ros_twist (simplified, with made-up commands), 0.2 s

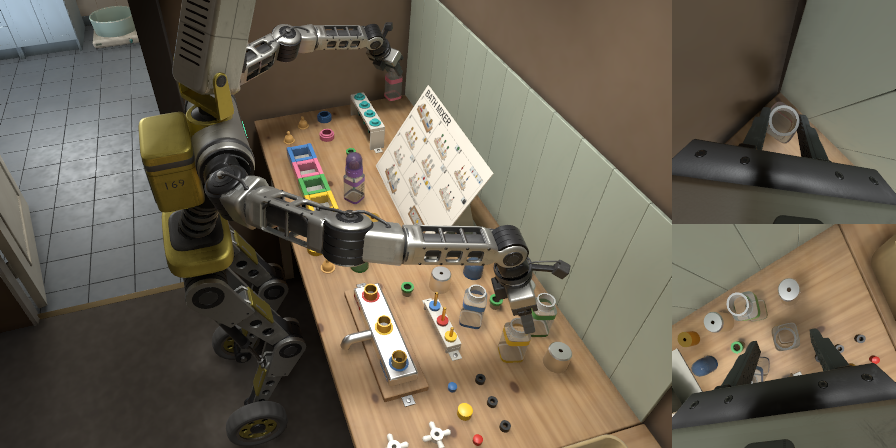R 568 -563 157, 33 -10 -94, -29 -96 0, 70. L 690 490 142, 51 33 -80, 54 -84 0, 38. Base. Camera 24 -1117 1076, 19 70 -69, 96 -29 -3

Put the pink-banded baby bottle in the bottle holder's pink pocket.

right_twist: {linear: {x: 0.000, y: 0.000, z: 0.000}, angular: {x: 0.00, y: 0.00, z: 0.00}}
right_gripper: {position: 0.070}
left_twist: {linear: {x: -0.070, y: -0.057, z: 0.229}, angular: {x: 0.01, y: 0.00, z: 0.13}}
left_gripper: {position: 0.032}
cmd_vel: {linear: {x: 0.000, y: 0.000}, angular: {z: 0.00}}
